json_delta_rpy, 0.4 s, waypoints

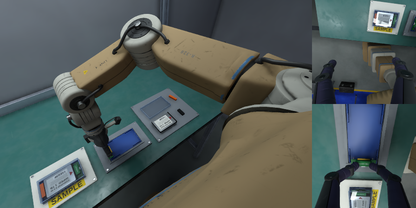R 382 -91 42, 0 0 -100, -99 14 0, 22, tips 0 -19 146, 0 20 147. L 284 214 271, 0 0 -100, 0 -100 0, 126, tips 0 75 146, 0 -74 147. Base. Camera 74 -54 580, 47 -47 -75, -70 -71 0

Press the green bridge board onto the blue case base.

{"right": {"position": {"x": -1.3, "y": -10.7, "z": 17.8}, "grip": 0.06, "thumb": {"thumb_x": 0.0, "thumb_y": 8.7, "thumb_z": -2.9}, "index": {"index_x": 0.0, "index_y": -13.0, "index_z": -4.3}}, "left": {"position": {"x": -0.5, "y": 0.0, "z": 0.2}}}
